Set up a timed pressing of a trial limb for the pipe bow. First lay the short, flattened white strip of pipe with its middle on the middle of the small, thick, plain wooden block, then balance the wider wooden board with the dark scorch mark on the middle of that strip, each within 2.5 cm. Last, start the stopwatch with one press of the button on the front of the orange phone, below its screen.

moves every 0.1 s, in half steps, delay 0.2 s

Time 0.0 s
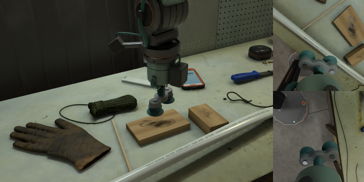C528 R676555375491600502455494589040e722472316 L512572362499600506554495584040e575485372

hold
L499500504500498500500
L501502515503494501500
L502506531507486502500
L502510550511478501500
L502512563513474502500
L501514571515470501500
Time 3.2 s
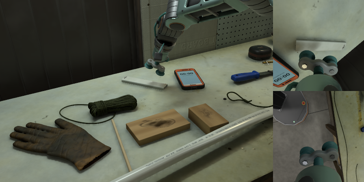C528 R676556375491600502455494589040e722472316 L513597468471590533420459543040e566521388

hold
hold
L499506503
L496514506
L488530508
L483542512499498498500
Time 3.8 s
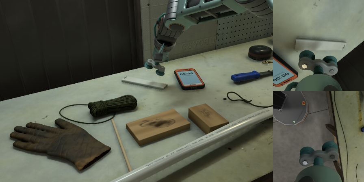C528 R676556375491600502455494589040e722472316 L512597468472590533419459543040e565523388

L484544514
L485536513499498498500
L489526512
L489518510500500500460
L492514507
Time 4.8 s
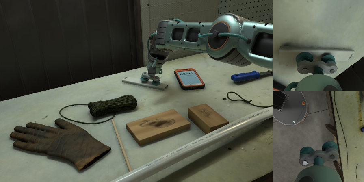C528 R676555375491600502455494589040e722472316 L508611473474592531418463542000e552547385

L516516492493500492500
L510512499496500493500
L506508500
hold
hold
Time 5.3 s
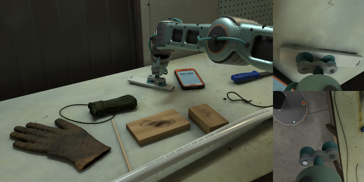C528 R676556375491600502455494589040e722472316 L513612469485596523414476546000e552548384

hold
hold
L500494506
L499478504
L502452499
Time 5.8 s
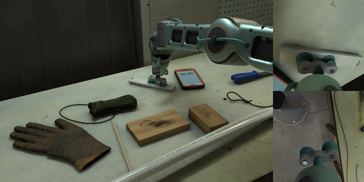C528 R676555375491600502455494589040e722472316 L514612469485596522414476546000e552548384

L506432494
L516430478502492499500
L522440459505482496500
L530454444509472497500e583378502
L539468432509468497500
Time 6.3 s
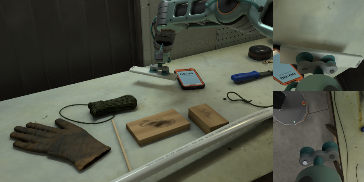C528 R676555375491600502455494589040e722472316 L517599466485596524412476542000e556530386

L543476427509466495500
L543482427509466495500
L541490427509466495500
L542494429509466495500
L543500433501468497500
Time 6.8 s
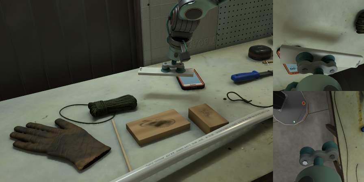C528 R676555375491600502455494589040e722472316 L527591447484595528403479512000e576502383

L542504436491468499500
L539508439487468500500
L537514441485468501500
L535518442485468499500
L535518442485468499500
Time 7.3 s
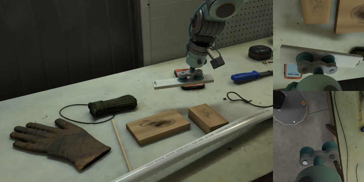C528 R676556375491600502455494589040e722472316 L538591429479596520403483483000e589490377

L535518442483468499500
L534520444485470501500e533502497
L528522453487476500500e528506501
L523524463490484501500e518508503
L516524473494490502500e512508504
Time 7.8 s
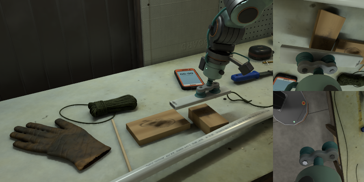C528 R676556375491600502455494589040e722472316 L548596414479598501411481459000e597488375

L511520482498496501500e512508504
L503510491
L501502497499500503500
L500500500
hold
